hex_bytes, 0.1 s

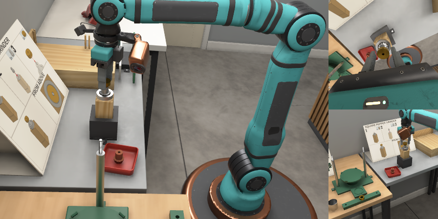R -109 533 862, 0 100 0, 21 0 98, 43. Camera 724, 7 58 81, 99 -12 0

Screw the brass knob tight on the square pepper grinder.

8008008008008008009B2
